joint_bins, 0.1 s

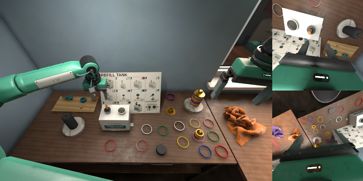R joints 106 57 -79 125 -69 104 -108, 429 -240 472, 0 0 -100, 1 100 0, 110. L joints 72 58 -76 112 -100 92 -115, 533 297 247, -1 0 -100, -21 98 0, 60. Torso joints 736. Base. Camera 135 14 749, 69 13 -71, 18 -98 0

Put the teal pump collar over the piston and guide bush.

128 128 128 128 128 128 128 255 126 130 128 117 126 125 131 139 128 128 128 128
